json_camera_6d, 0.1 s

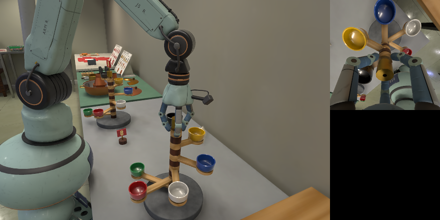R 35 59 609, -2 91 40, -85 20 -49, 31, tips 0 -24 147, 20 12 147, -20 12 147. Base. Camera 595, 2 -92 -40
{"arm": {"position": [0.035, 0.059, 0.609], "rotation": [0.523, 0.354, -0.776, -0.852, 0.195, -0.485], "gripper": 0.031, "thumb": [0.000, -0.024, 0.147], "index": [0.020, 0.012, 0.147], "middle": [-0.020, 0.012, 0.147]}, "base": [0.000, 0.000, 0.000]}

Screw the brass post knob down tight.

{"arm": {"position": [0.035, 0.059, 0.609], "rotation": [0.520, 0.355, -0.777, -0.854, 0.194, -0.483], "gripper": 0.013, "thumb": [0.000, -0.013, 0.142], "index": [0.007, 0.004, 0.140], "middle": [-0.006, 0.003, 0.139]}, "base": [0.000, 0.000, 0.000]}
